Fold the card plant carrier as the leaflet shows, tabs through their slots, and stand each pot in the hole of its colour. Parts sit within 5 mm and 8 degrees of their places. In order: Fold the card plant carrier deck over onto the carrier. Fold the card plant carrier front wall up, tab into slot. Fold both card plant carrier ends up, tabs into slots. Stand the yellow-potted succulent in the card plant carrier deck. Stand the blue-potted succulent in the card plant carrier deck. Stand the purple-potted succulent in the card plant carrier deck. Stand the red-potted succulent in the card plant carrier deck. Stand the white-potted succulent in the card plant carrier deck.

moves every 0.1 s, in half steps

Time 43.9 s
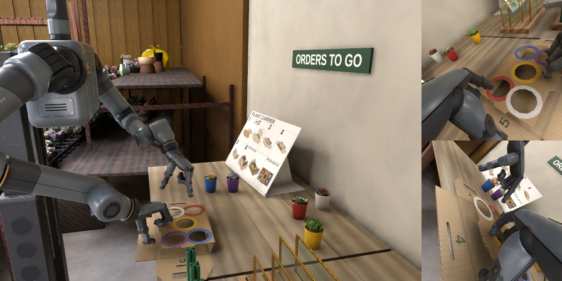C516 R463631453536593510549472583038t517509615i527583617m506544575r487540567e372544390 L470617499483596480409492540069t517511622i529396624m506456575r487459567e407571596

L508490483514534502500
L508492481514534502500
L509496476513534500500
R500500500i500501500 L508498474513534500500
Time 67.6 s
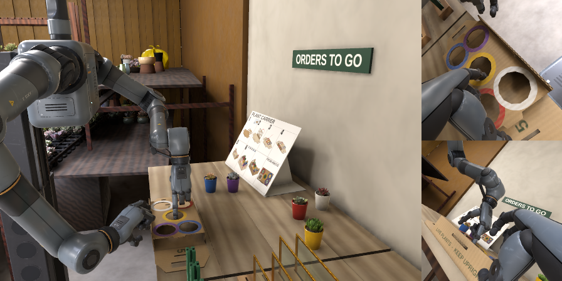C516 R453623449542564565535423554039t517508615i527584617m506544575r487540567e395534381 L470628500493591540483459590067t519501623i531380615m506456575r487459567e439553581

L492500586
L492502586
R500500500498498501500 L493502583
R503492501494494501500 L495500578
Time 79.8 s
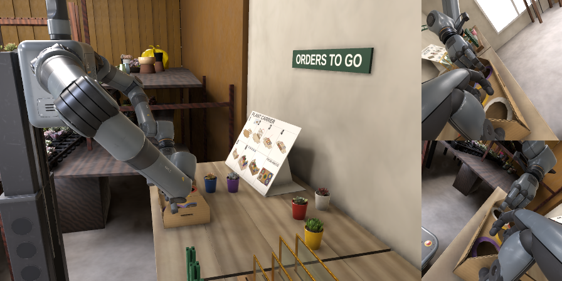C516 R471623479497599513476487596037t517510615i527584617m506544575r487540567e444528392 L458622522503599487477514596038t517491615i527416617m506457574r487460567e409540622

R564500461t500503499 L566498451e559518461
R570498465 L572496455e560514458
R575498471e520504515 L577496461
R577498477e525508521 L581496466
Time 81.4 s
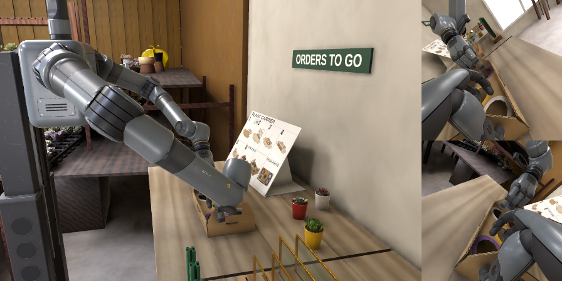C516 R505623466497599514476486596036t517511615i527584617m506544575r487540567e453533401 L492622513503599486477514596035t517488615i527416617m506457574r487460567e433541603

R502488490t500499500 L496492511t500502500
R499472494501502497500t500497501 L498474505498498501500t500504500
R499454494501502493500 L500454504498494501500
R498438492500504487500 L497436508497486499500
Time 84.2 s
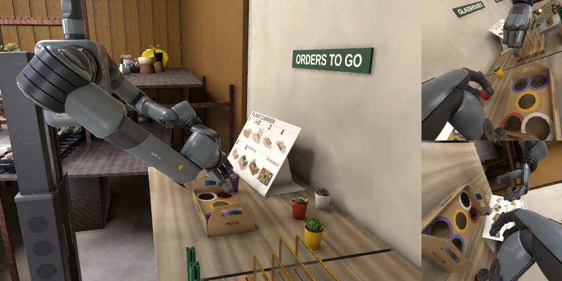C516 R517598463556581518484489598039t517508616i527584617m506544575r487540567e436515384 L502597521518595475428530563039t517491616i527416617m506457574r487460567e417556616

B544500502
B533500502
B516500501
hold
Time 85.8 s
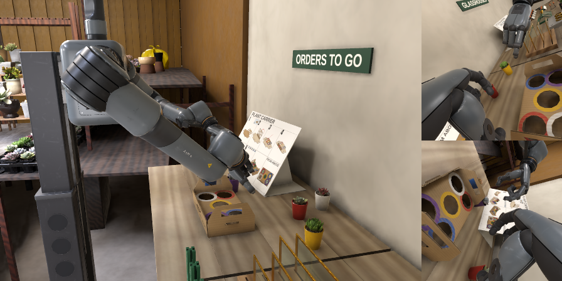C516 R529599466555581518484489598047t517504619i528591622m506544575r487540567e451515387 L514598523518595475428530563039t517491616i527416617m506457574r487460567e430556619

Rt500483505i501516504
Rt500486501i500508501
Ri501505499
hold
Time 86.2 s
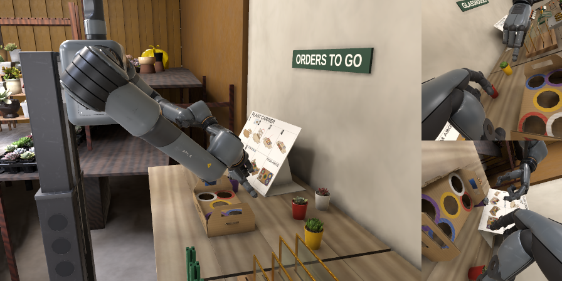C516 R529598466555581518484489598070t517488622i529605624m506544575r487540567e451515387 L513598523518595475428530563039t517491616i527416617m506457574r487460567e430556619

hold
R515504495499508498500t500501500i499495501 L504500518
R534510488499518498500t500506502i499488502 L508502536
R550516483499528498500t500512502i499487501 L514502553
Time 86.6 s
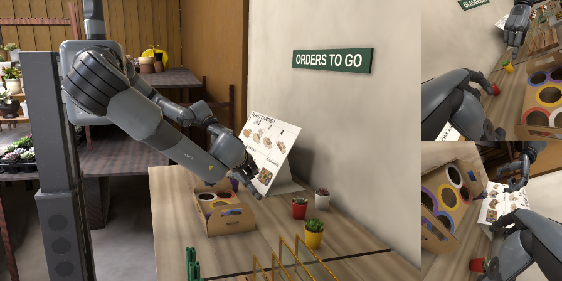C516 R534600464557581513493490599063t517491623i528596625m506544575r487540567e451517387 L515598528518595475428530563039t517491616i527416617m506457574r487460567e429554621

R560520481498532496500t500515501i499489500 L518504562
R565520478499534494500t500508501i500497501m500500499r500500499 L516504557
R563520479499536494500t500498500i500500499m500501500 L511502543
R563520479498536496500t500500499i500498499m500501500 L505500524
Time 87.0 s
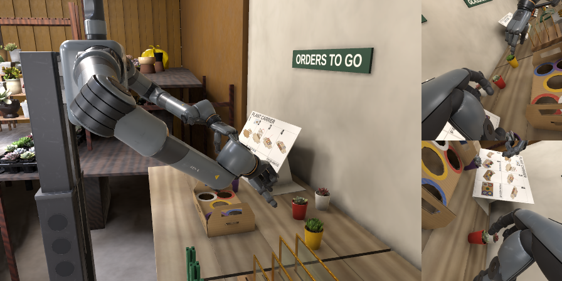C516 R548604458561579497518490598051t517500624i528590625m506544575r487540566e452527389 L518599539518595475428530563039t517491616i527416617m506457574r487460567e428546627

R565520478498536496500t500501499i500498499m500500501 L502500508
R565522478497536495500m500499500
R563522479497534495500t500502500i500496500
R554520483498528496500t500503500i500499500
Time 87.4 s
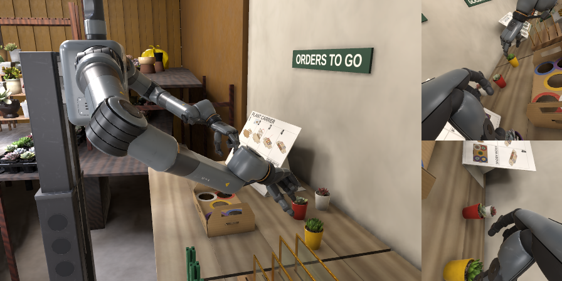C516 R562609453561577480542490590046t517502624i527587625m506544575r487540566e456538394 L518599540518595475428530563039t517491616i527416617m506457574r487460567e428545627

R539516488500522496500
R519508493501514497500
R505502497
hold
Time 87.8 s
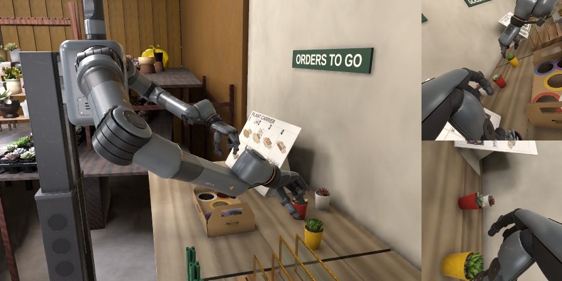C516 R565611451560576476549489586045t517504623i527587625m506543575r487540566e457544397 L518599540518595475428530563039t517491616i527416617m506457574r487460567e428545627

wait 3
R502500499
L502500499
hold
hold
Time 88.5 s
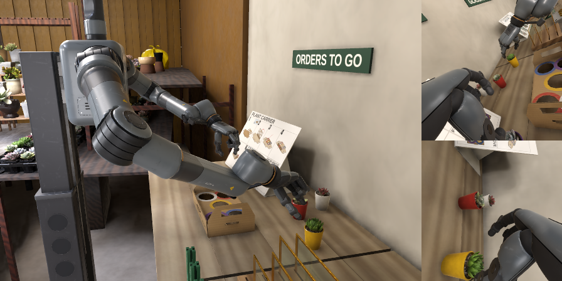C516 R566611451560576476549489586045t517504623i527587625m506543575r487540566e457544397 L518599540518595475428530563039t517491616i527416617m506457574r487460567e428545627

hold
R506512495
R515526489497498499500
R521536484
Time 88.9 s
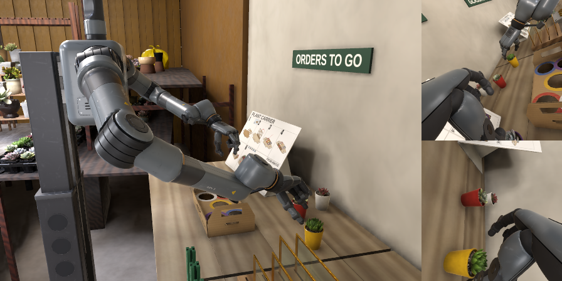C516 R567613450560576475549490587045t517504623i527587625m506543575r487540566e458546398 L518599540518595475428530563039t517491616i527416617m506457574r487460567e428545627

R525542482
R525542482
R525536484
R521528488
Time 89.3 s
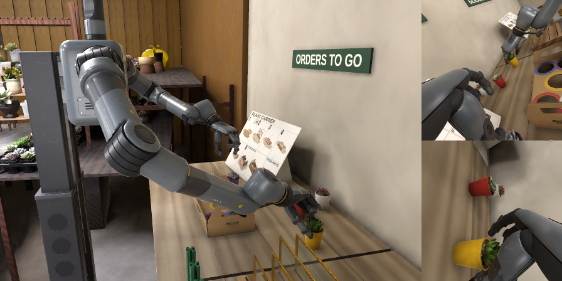C516 R573623446560576475548490587045t517504623i527587625m506543575r487540566e460552403 L518599540518595475428530563039t517491616i527416617m506457574r487460567e428545627

R514522493
R507512497
Rm500501502
hold
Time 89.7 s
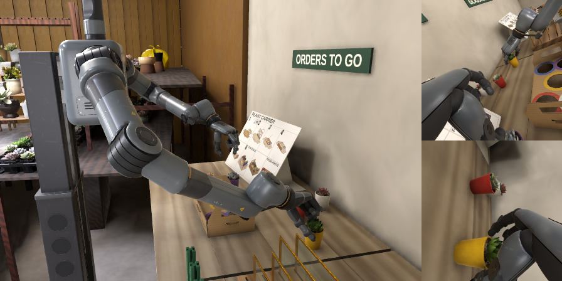C516 R575624446561575475548490587045t517505623i527587625m506543573r487540566e461554405 L518598540518595475428530563039t517491616i527416617m506457574r487460567e428545627

Rm500501503
hold
Rt500502500i500496500
Rt500508500i499490500m500500502
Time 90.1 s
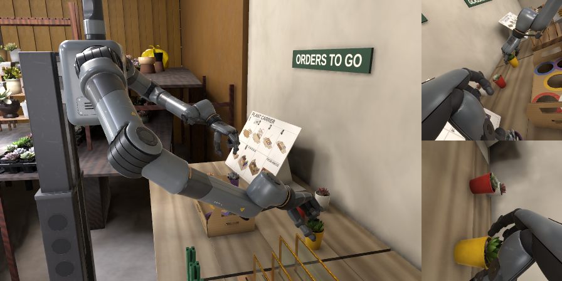C516 R575624445561575475548489587042t517506623i527585625m506544573r487540566e461554405 L518599540518595475428530563039t517491616i527416617m506457574r487460567e428545627

Rt500511500i499487500
Rt500510500i499489500
Rt500509500i500499500
Rt500501500i500497500
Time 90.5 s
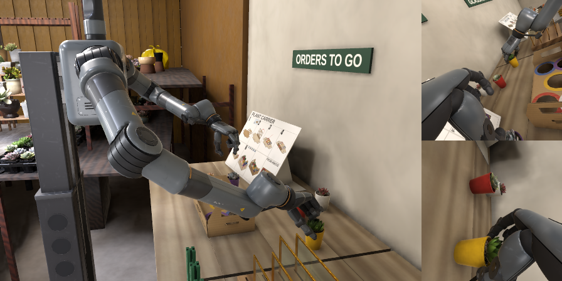C516 R575624445561576475548490587032t517513624i526578625m506544573r487540566e461554405 L518599540518595475428530563039t517491616i527416617m506457574r487460567e428545627

Rt501505500i500492499m500500499r500500498
Rt501509499i499488498m500500497r500500497
R499504498m500500497r500500497
R492484502t501512499i499487498m500500497r500500497
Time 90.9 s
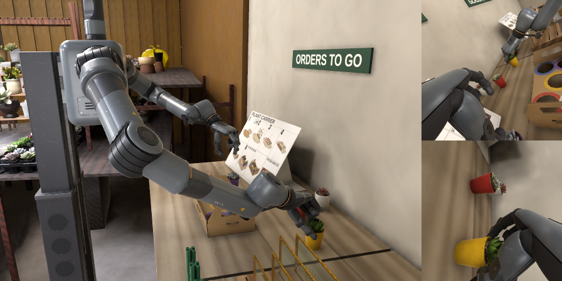C516 R575624445560576475548490587031t516513624i526576625m506544570r487540563e461553405 L518599540518595475428530563039t517491616i527416617m506457574r487460567e428545627

R482462508m500500497r500500497 L500500500
R463444524500492500500t502513499m500500497r500500497
R441442539500482500500m500500497r500500497
R427450547500478500500
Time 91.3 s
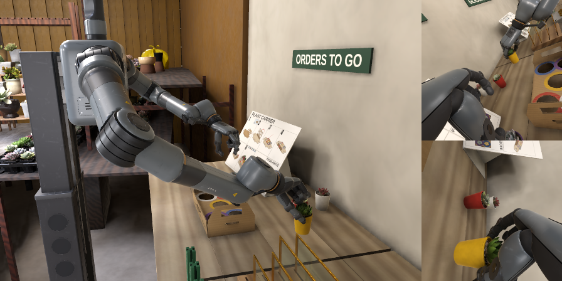C516 R565613452562576480541490591031t516512624i526575625m506544566r487540559e458545398 L518599540518595475428530563039t517491616i527416617m506457574r487460567e428545627

R424460551500476500500m500500497r500501498
R423468552500474500500
R423474552500472500500
R421478553502472499500m500501499r500501499
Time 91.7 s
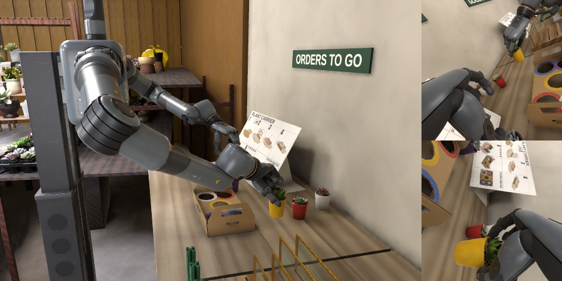C516 R548607464565576492522490597031t516512624i526575625m506544564r487541558e453537392 L518599540518595475428530563039t517491616i527416617m506457574r487460567e428545627

R419482553502474499500
R419486553500474500500
R422488554500474500500
R420494555501474502500
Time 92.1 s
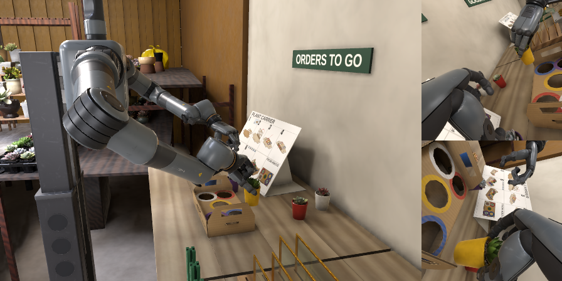C516 R531604476566575506503490599031t516512624i526575625m506545563r487542557e448533389 L518599540518595475428530563039t517491616i527416617m506457574r487460567e428545627

R419500553501472502500
R419506553500472500500
R424514551500474500500
R440524541501478502500
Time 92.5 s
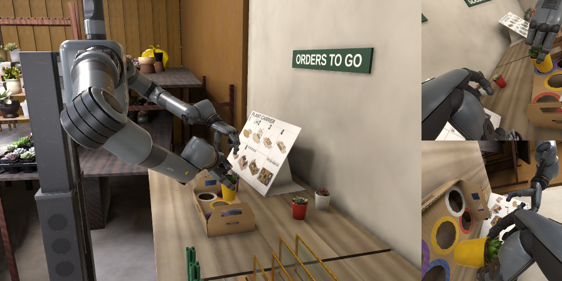C516 R514606488563576518484490598031t516512624i526575625m506545563r487542557e448533389 L518599540518595475428530563039t517491616i527416617m506457574r487460567e428545627

R460530528501484502500
R482520513500490500500
R495508503
hold
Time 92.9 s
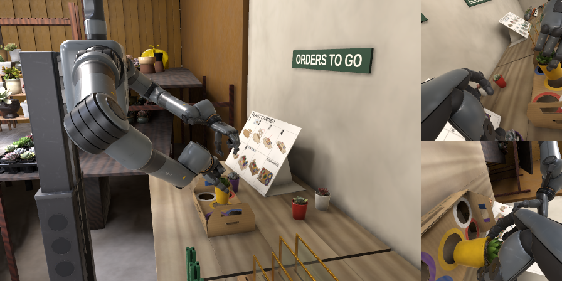C516 R510610491562576522478490597031t516512624i526575625m506545563r487542557e448535390 L518599540518595475428530563039t517491616i527416617m506457574r487460567e428545627

hold
R500510504
R500526509
R500536509
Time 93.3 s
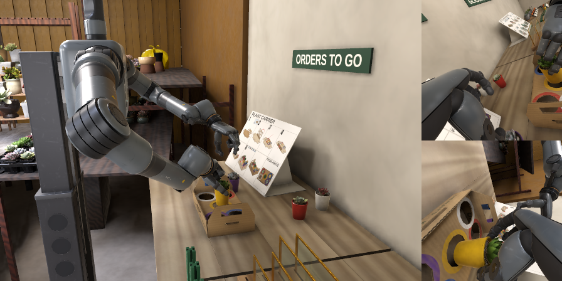C516 R510613492561576522478490597031t516512624i526575625m506545563r487542557e448538391 L518599540518595475428530563039t517491616i527416617m506457574r487460567e428545627

R501542506
R499544503
R498540501
R498530501
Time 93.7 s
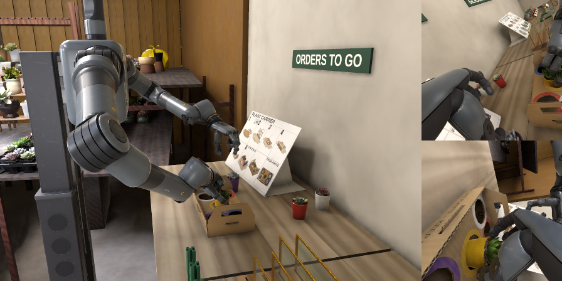C516 R510623492561576522478490597031t516512624i526575625m506545563r487542557e447546394 L518599540518595475428530563039t517491616i527416617m506457574r487460567e428545627

R500518500
R500508500
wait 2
Rt502506499i500494499
Rt501500500i500499500
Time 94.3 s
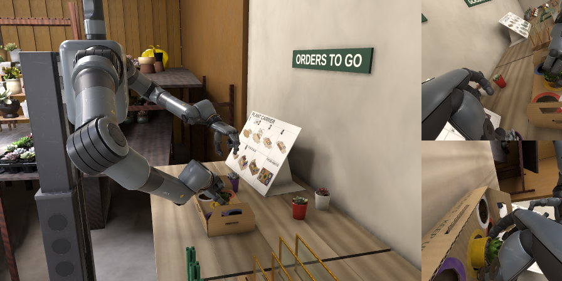C516 R510624492562576522478490597032t516512624i526575625m506545563r487542557e446548395 L518599540518595475428530563039t517491616i527416617m506457574r487460567e428545627

R499504498t500499500i500501500
Rt500499500i500502500
Rt500498500i500502500
R500500500t500497500i500503500
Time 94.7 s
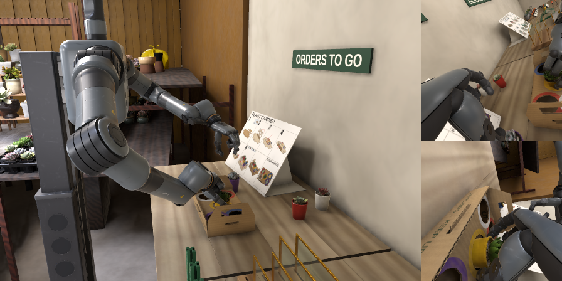C516 R510625492561576522478490597035t516510623i526578625m506545563r487542557e446548395 L518599540518595475428530563039t517491616i527416617m506457574r487460567e428545627

Rt501495500i501508500m500499504r500499503
Rt501497500m500498507r500499505
Rt501499500m500499508r500499505
Rm500500507r500499506
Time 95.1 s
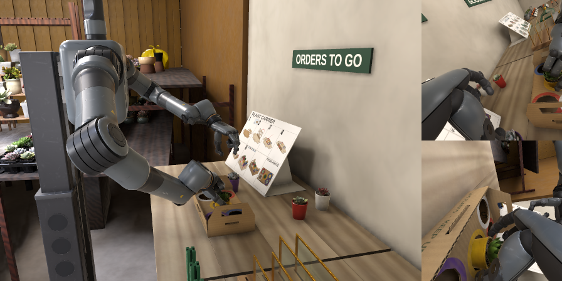C516 R510624492561576522478490597041t517507624i527585625m506543569r487541562e446548395 L518599540518595475428530563039t517491616i527416617m506457574r487460567e428545627

R502488499m500501507 L500500513
R502464499m500502507r500500503 L498502538
R494442511m500501503 L497502563
R481434531500502500500m500499500r500500501 L493500585
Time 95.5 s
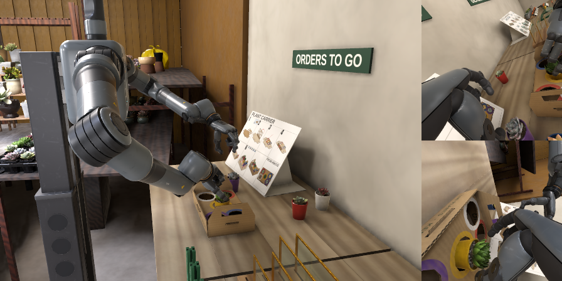C516 R509615494561576522478490597042t517507623i527585625m506544576r487540566e448542393 L517599549518595475428530563039t517491616i527416617m506457574r487460567e425540631

R468444555500504500500m500499499 L491500595
R456464576500504500500 L493500598
R456480576500504500500 L494500587
R466488560e528528527 L497500568e519404507
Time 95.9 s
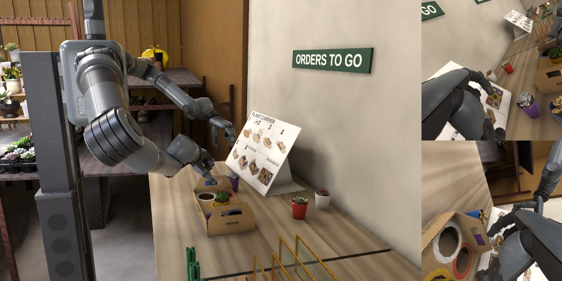C516 R501608509562576520481490598041t517507623i527585625m506544575r487540567e454544395 L516599569518595475428530563039t517491616i527416617m506457574r487460567e422521636

R472492549 L500500555e512436501
R475496545501502502500 L500500551e482490504
R469496556 L491502555e465520505
R459494577500504500500 L488500578
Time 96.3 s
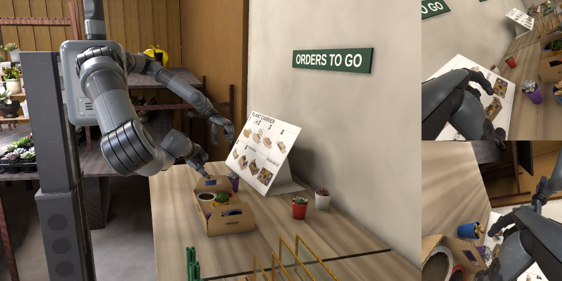C516 R495607520562576519483489598041t517507623i527585625m506544575r487540567e459551402 L515600581518595476428530563039t517491616i527416617m506457574r487460567e420515637

R455496592 L491498584
R457502596500504500500 L493500574
R469510585500504500500 L496502548
R486520564500504500500
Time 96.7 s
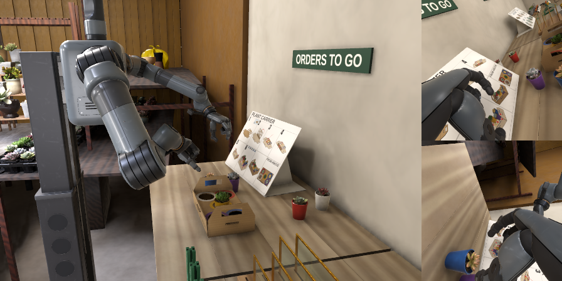C516 R487609540563576516486490599041t517507623i527585625m506544575r487540567e461566418 L514600595518595476428530563039t517491616i527416617m506457574r487460567e414518638

R496518539 L500500500
R499508516 L501498497500500500500
hold
hold
hold
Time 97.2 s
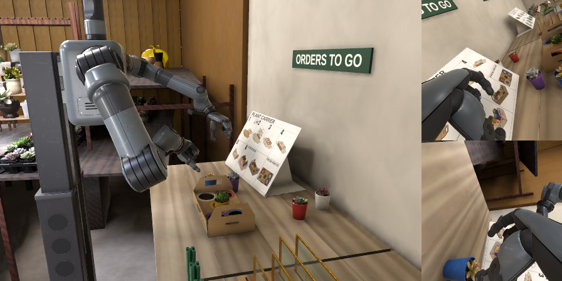C516 R487611543563576516487490599041t517507623i527585625m506544575r487540567e461570424 L514599595518595476428530563039t517491616i527416617m506457574r487460567e414518638

hold
R515512499t500498500i500502500
R528526498
R539534497502500499500t500498500i500502500
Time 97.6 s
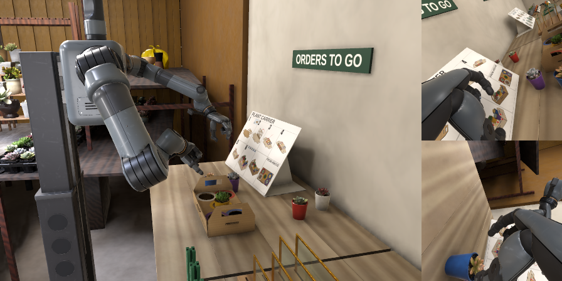C516 R491614543563576516487490599044t517505624i527587625m506544575r487540567e462570424 L514599595518595476428530563039t517491616i527416617m506457574r487460567e414518638

R546540498
R545544501
R541542503
R530536503e506502513
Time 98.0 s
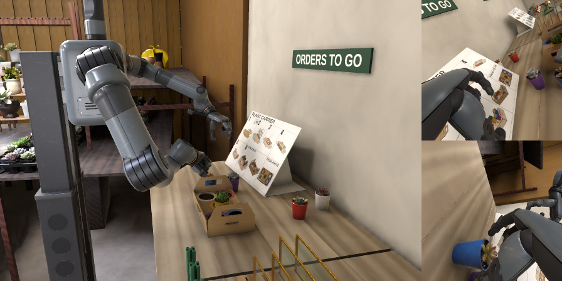C516 R500624543563576516487489599044t517505624i527588625m506544575r487540567e462571426 L514599595518595476428530563039t517491616i527416617m506457574r487460567e414518638

R521526503
R511514499
hold
hold
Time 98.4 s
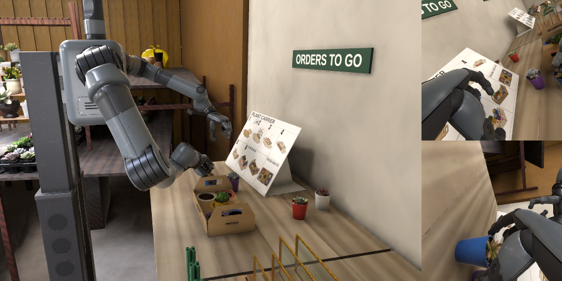C516 R502626543563575517487489599044t517505624i527588625m506544574r487540567e463571427 L514599595518595476428530563039t517491616i527416617m506457574r487460567e414518638

hold
hold
Rt500502500i500497500
Rt500508500i499491500
